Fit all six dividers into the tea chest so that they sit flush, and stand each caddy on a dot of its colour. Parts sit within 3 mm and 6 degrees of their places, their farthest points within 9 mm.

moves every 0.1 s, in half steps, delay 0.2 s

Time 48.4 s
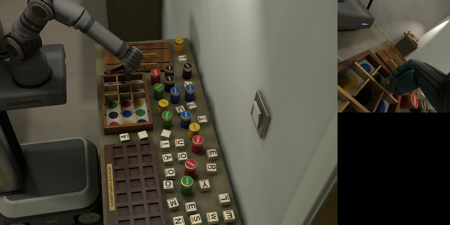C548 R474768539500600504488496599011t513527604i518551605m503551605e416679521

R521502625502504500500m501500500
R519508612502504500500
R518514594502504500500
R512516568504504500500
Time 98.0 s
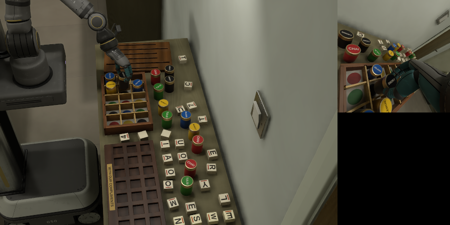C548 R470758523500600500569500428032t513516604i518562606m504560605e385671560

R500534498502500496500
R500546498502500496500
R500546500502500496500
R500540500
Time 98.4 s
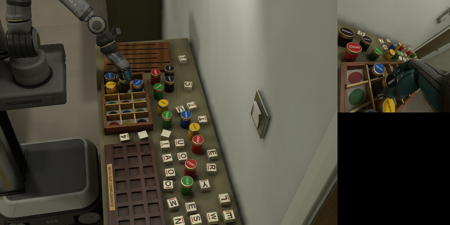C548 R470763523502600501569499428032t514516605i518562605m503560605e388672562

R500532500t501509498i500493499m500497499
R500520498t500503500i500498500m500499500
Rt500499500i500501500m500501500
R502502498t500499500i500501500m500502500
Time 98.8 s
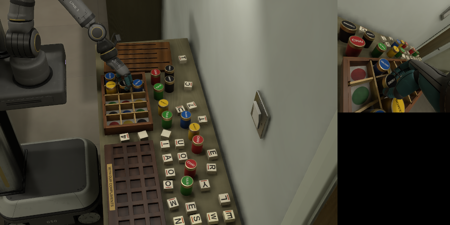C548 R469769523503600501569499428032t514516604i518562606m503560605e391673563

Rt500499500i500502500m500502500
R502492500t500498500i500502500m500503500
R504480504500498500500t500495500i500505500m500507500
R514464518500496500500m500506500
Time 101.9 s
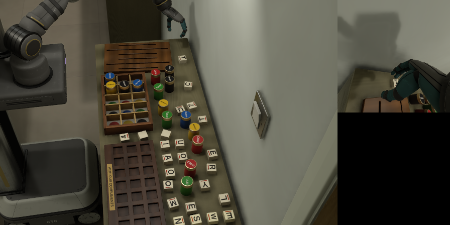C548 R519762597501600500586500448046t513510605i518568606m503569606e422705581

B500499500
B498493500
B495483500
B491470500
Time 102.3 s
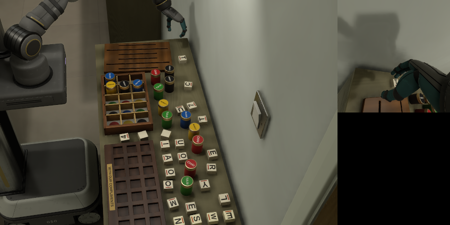C548 R519762597501600500586500449046t513510605i518568606m503569606e422705581

B488458500
B485449500
B483442499
B482438499
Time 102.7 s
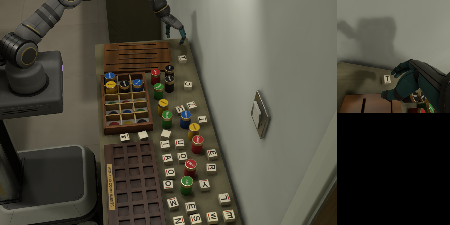C548 R517762579501600500586500448046t513510605i518568606m503569606e420705563

B482437500
B483440500
B484445500
B487452500
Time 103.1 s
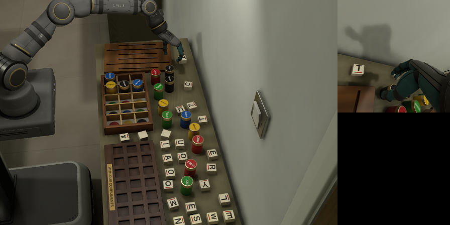C548 R514762555501600500586500448046t513510605i518568606m503569606e417705543

B489462500
B492473500
B496486500
hold
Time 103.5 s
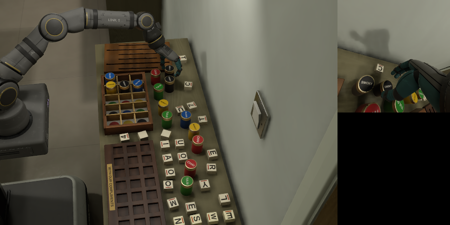C548 R512762536501600500586500448046t513510605i518568606m503569606e415705521

hold
hold
hold
R500500496
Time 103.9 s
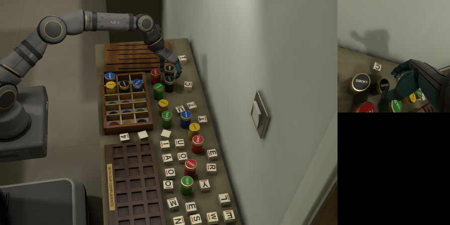C548 R512762534501600500586500448046t513510605i518568606m503569606e415705518

R500512496
R500524496
R500534494
R500534496500500502500
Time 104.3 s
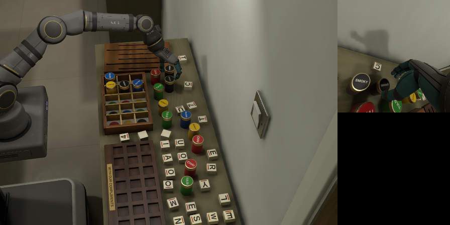C548 R512764534501600500586500448046t513510605i518568606m503569606e415705518

R500530496
R500524498t500504500i500497500m500497500
R500516498t500506500i500495500m500495500
R500508498m500495500
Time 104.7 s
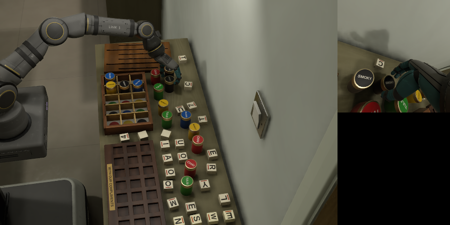C548 R512769533500600500586500448046t513510605i518568606m503569606e416707519

R500502498t500505500i500494500m500494500
Rt500504500i500494500m500494500
Rt500499500i500499500m500494500
Rt500501499i500497499m500499499
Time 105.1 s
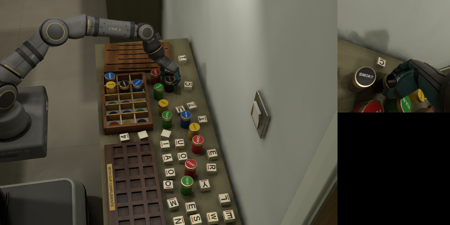C548 R512771533500600500586500448034t513515605i518562606m503561606e416708519

R500490498t500507499i500495499m500499499
R500478498t501513498i500493499m500498499
R500454498t501513498i499493499m500497499
R498434498i499492498
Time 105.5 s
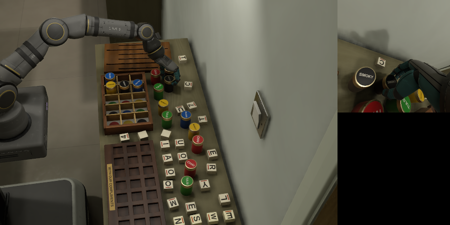C548 R512770533500600500586500448033t513515604i518561605m503560605e416708519

R490422492500502500500i499491498m500496499
R478426481t501512498
R455444467500506500500
R435464452500508500500t501513498
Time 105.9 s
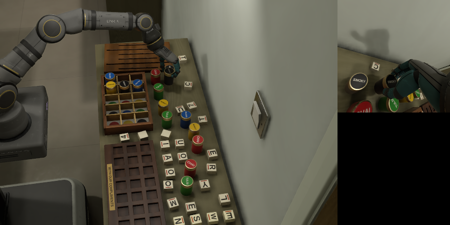C548 R510757532500600500585500448032t513516604i518561605m503560605e413701517

R417482442500508500500i500491498
R411494436500508500500
R407500434500508502500
R407500434498508502500
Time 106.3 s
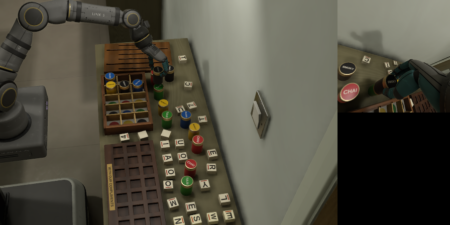C548 R497752523501600501583500444032t513516605i518561605m503560605e399688515

R407500434498508502500
R409500434498508500500e425456462
R409504434500508500500e429462458
R411510436500508502500
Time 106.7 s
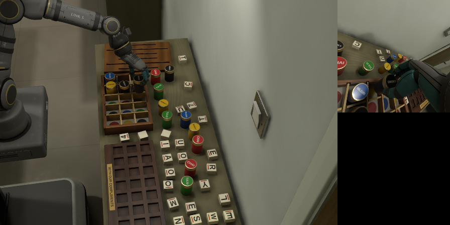C548 R482752512501600500580500441032t513516605i518561605m503560605e389680510

R419520442500508502500
R431524450498508502500
R451522465498508500500
R469514477
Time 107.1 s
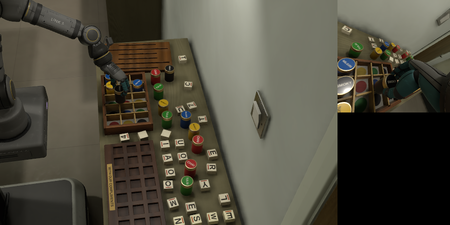C548 R466755501500600501578500437032t513516605i518561605m503560605e376673502

R486506488
R496502494500502502500
hold
hold
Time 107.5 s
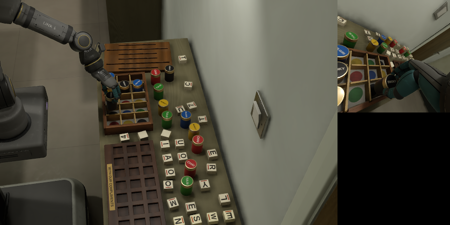C548 R461758497500600500576500435032t513516605i518561605m503560605e371672501

hold
hold
hold
R502500500
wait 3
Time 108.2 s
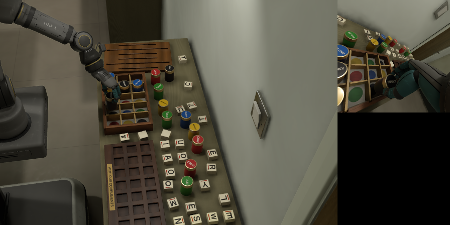C548 R461758497500600500575500434032t513516605i518561605m503560605e372672501

R502516498502500500500
R502534498502500498500
R502546496504500498500
R502546496
R502540498
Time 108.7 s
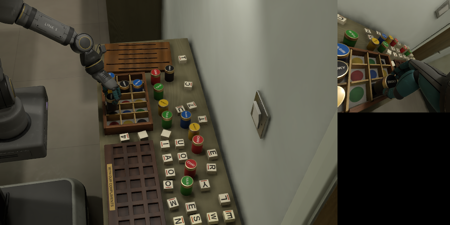C548 R461762497500600501575500434032t513516605i518561605m503560605e374673503

R502532498t500510498i499493499m501497499
R502520498t500503500i500498500m500499500
Rt500499500i500501500m500501500
R500502500t500499500i500501500m500501500
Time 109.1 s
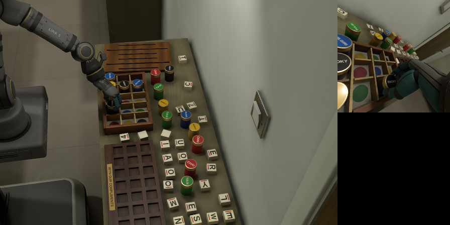C548 R461769497501600502575501434032t513516605i518561605m503560605e376676507

R500500500t500499500i500502500m500502500
R500492500t500498500i500502500m500503500
R502480496t500495500i500506500m500507500
R512466488t500496500
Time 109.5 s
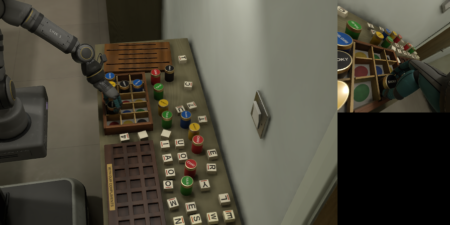C548 R461769497501600502575501434036t512514605i518563606m503562605e376676507

R525460477
R547468457
R565482439
R582494426
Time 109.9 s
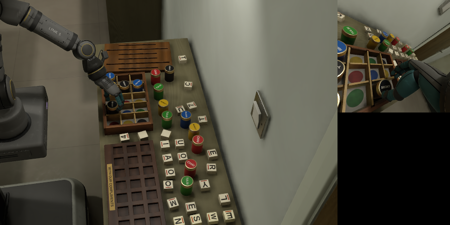C548 R465763493501600502575501434046t512510605i518569606m503569605e377673503

R588498420
R590498416
R590498416498500500500
R592500414
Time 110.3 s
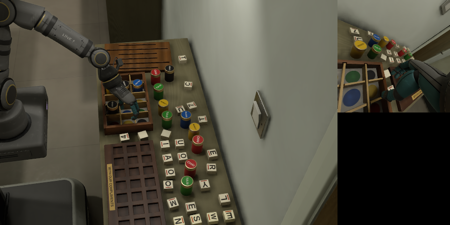C548 R480762480500600502575501434046t512510605i518569606m503569605e392675500

R592500414
R590500414
R590500416
R590500416
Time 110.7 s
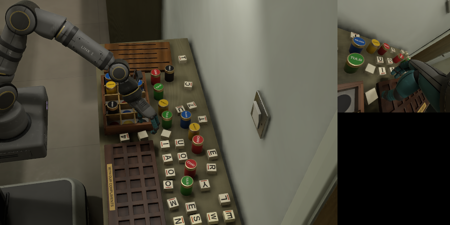C548 R497762464500600501575501434046t512510605i518569606m503569605e408680495

R590500416
R588500416498500498500
R588502418
R580508426
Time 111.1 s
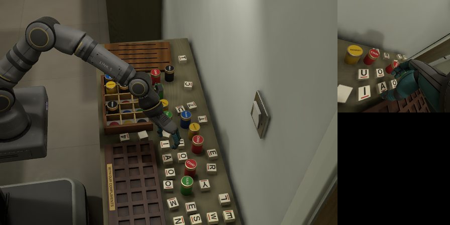C548 R512762451500600501575501434046t512510605i518569606m503569605e419686489

R567514438
R549516455
R531512473
R514508486
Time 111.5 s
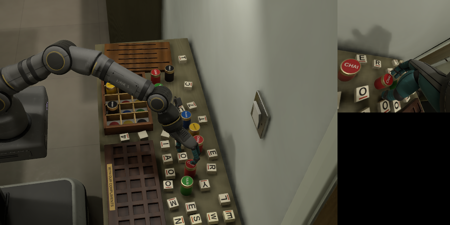C548 R526763438500600500575500434046t512510605i518569606m503569605e431698478

R506502494
R502500498
hold
hold
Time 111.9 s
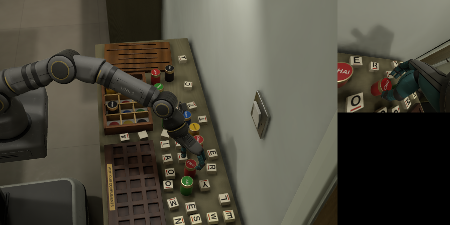C548 R529765435500600500575500434046t512510605i518569606m503569605e434704474

hold
hold
R498498500
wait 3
R498514500
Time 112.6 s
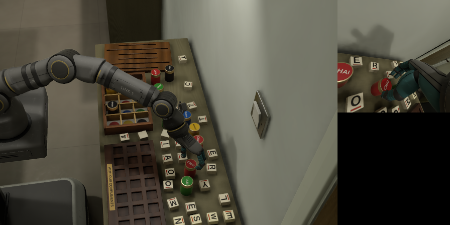C548 R529765436501600500575500434046t512510605i518569606m503569605e434704474

R498528500500498502500
R498534500
R498528498t500504500i500497500m500497500
R498518500t500506500i500495500m500495500
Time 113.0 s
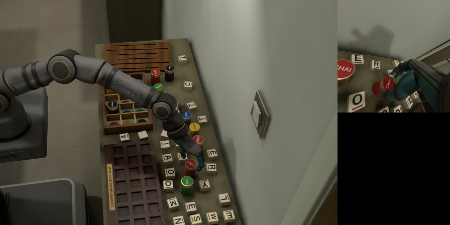C548 R529769436500600500576500435046t512510605i518569606m503569605e434705474

R500510500t500506500i500495500m500495500
Rt500505500i500495500m500495500
Rt500505500i500494500m500495500
Rt500499500i500499500m500495500
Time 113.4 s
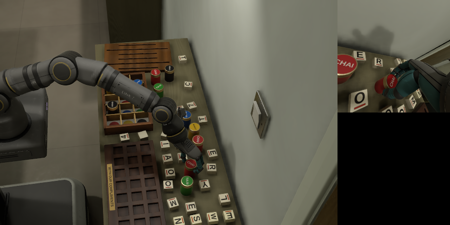C548 R529771436500600500576500435036t512515605i518564606m503564605e435706474

R500498500t500503499i500498499m500499499
R500490500t501508498i499495499m500499499
R498476500t501514498i499493499m501498499
R496456502t501514497i500492498m501496499
R492440506t501513498i500491498
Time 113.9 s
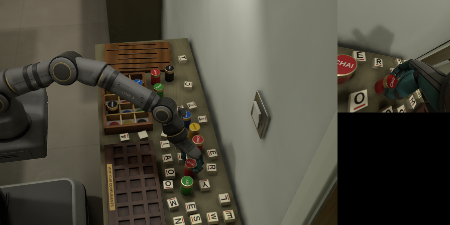C548 R529770436500600500576500435033t513516604i518562605m503562605e434705474

R476440519
R455448533
R433468550
R417484562
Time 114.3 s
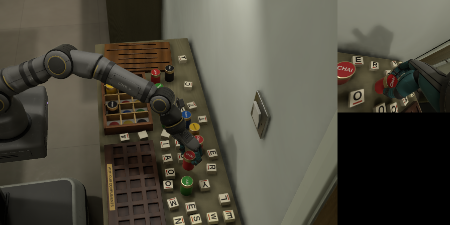C548 R526761438500600500576500435032t513517604i518562605m504562605e432700475

R408496568
R406498570
R406500570
R404500570
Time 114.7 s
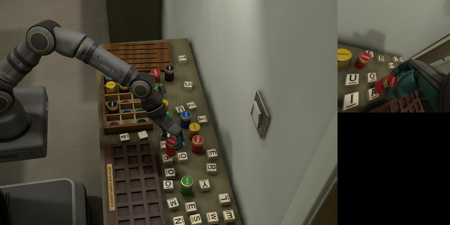C548 R511758449500600500576500435032t513517605i518562605m504562605e420686485

R404500570
R406500570
R408500570
R408498570
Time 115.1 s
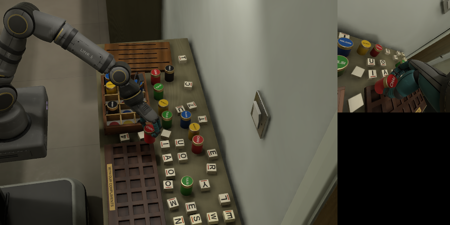C548 R493758462500600500576500435032t513517605i518562605m504562605e405677492

R408498568
R410498566e418478486
R419500560e430484484
R431500552e438490491
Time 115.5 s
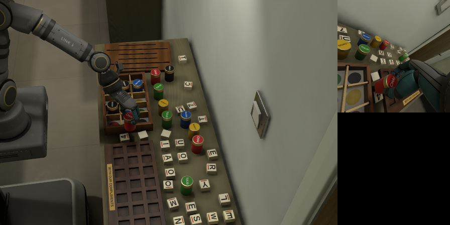C548 R476758475500600500576500435032t513517605i518562605m504562605e389671493

R449498537e454496497
R467498523e468500503
R484498514e482500504
hold
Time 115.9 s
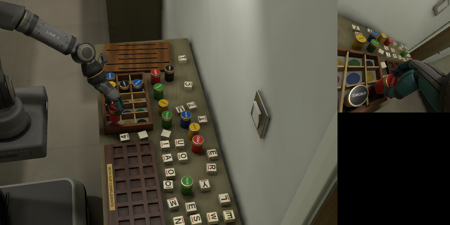C548 R464758483500600500576500435032t513517605i518562605m504562605e377669491

R500498500
hold
hold
hold
hold
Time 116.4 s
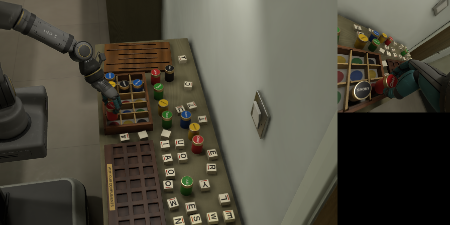C548 R462758485500600500576500435032t513517605i518562605m504562605e375669491

hold
R502502498
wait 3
R502516500
R504534500
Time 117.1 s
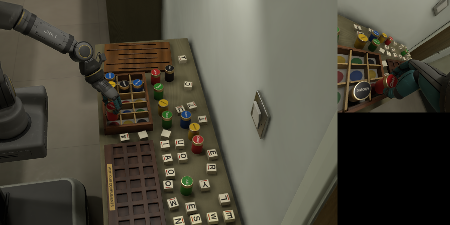C548 R462758484500600500576500435032t513517605i518562605m504562605e375669491

R504546500
R504546500
R502540502
R502532500t501509498i500494499m500496499
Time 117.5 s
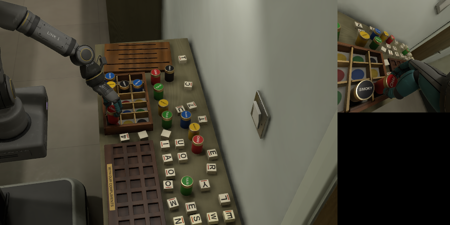C548 R463764485500600500576500435032t513517605i518562605m504562605e379670495

R502520500t500503500i500498500m500499500
R502510498t500499500i500501500m500501500
Rt500499500i500501500m500502500
Rt500499500i500502500m500502500
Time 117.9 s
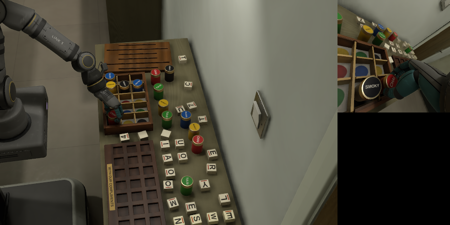C548 R463769485500600500576500435033t513516605i518562605m504562605e381672499

R500492498t500498500i500503500m500503500
R502480498t500494500i500505500m500505500
R510466490500498500500t500495500
R523458477500496500500i499502500
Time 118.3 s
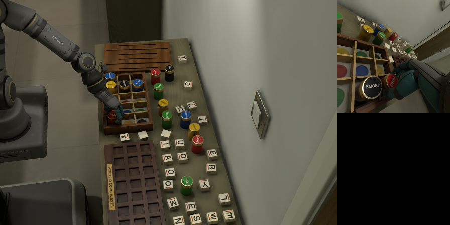C548 R463769485500600500576500435037t512514605i518564605m504564605e381672499

R541466453500494500500t500499500i499501500
R560480435500492500500
R574494420500492500500
R582498414500492500500
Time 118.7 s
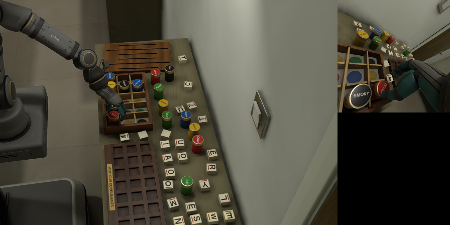C548 R466763481500600500577500437046t512510605i518568605m504568605e381670493

R582500410500492500500
R584500408500490498500
R582500408500490498500
R582500408500492498500
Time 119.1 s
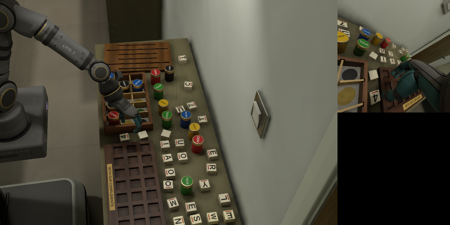C548 R482762464499600500581501442046t512510605i518568605m504568605e397672489

R582500408500492498500
R582500408500492498500
R582500408500490498500
R582500410500490500500
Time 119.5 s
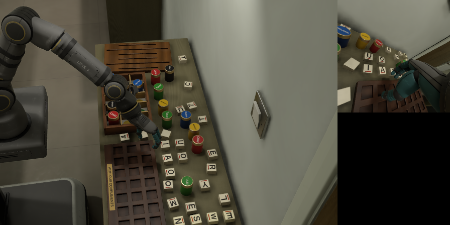C548 R496762450500600500584500446046t512510605i518568605m504568605e408676482

R582502410500492500500
R580502412500492498500
R572508420500492498500
R560514431500492498500
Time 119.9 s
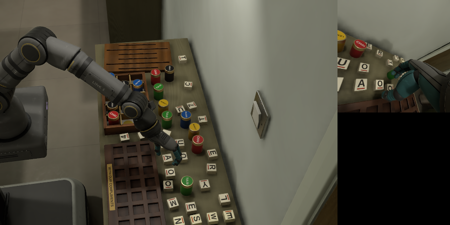C548 R513762432499600500587501451046t512510605i518568605m504568605e423688467

R543516451
R529514469500496498500
R514508486
hold
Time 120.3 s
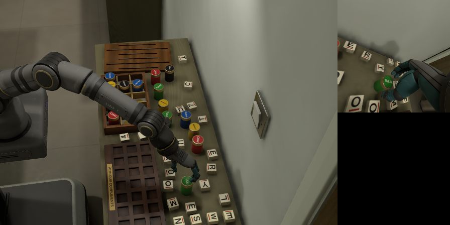C548 R523764421500600500589500455046t512510605i518568605m504568605e428698459

hold
hold
hold
hold
R500498500
